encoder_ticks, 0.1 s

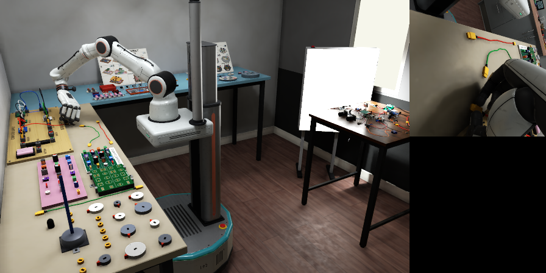R joints 50 54 67 -121 -109 27, 516 -385 854, 40 14 -90, -53 84 -10, 1, tips 24 50 154, 26 84 157, 8 61 105, -14 57 93, -30 56 84. Torso joints 529. Base. Camera 606 1560 1516, -41 -82 -39, -89 45 -2
2616,2667,2809,668,806,2353,1,24,50,154,26,84,157,8,61,105,-14,57,93,-30,56,84,529,0,0,2048

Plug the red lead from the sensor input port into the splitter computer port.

2616,2667,2810,668,808,2352,0,24,53,153,26,80,155,9,61,100,-14,57,89,-29,56,80,529,0,0,2048
